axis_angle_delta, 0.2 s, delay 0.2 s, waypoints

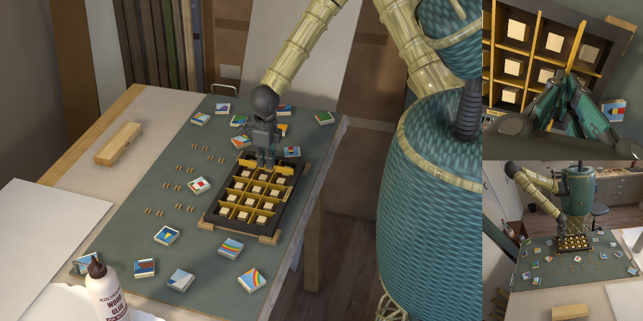R 584 -248 995, 3 0 -100, 1 -100 0, 3. Base. Camera 86 961 2073, 34 -70 -63, -92 -38 -8

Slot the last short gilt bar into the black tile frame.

position: 0.1 0.3 0.0; rotation: -0.02 -1.00 0.00 0.8; gripper: 0.0
base: 0.0 0.0 0.0
